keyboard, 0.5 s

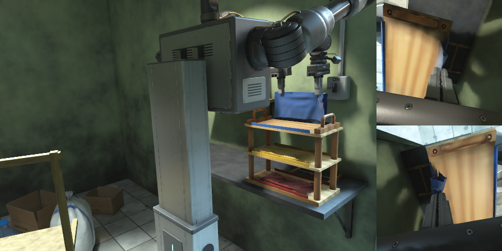R 563 118 1187, 3 100 3, -79 4 -61, 2. L 450 118 1332, 3 100 2, 79 -4 61, 2. Base. Camera 1368, -1 19 98, 100 6 0

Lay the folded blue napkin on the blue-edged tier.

R> a9 f14 s8 i1 l1 x2 L> a10 f14 s8 i1 l2 x2
